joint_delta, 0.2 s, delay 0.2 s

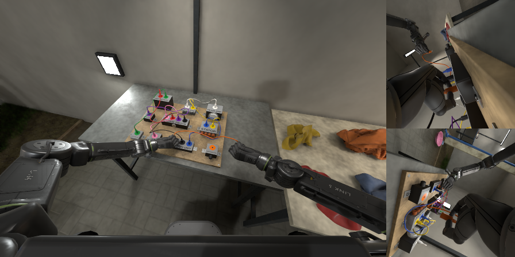R joints -7 72 -31 131 -35 -5 11, 430 -185 148, 94 11 -33, -10 99 4, 1, tips 15 29 90, 15 47 91, 5 37 52, -9 36 47, -18 35 43. L joints 65 42 -115 80 46 39 -50, 544 94 45, 83 -46 -31, 43 89 -18, 0, tips 11 -31 89, 15 -48 91, 6 -38 53, -8 -36 47, -19 -36 42. Torso joints 821. Base. Head 0 50. Camera 127 -1 622, 64 0 -77, 0 -100 0

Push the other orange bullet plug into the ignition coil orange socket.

R511502490499504498500499t502515492i503486492m500500500r500499500l500500500 L495496500491499502501500t505482489i504519487m500500501r500500500l500500500 B500500500 E499500
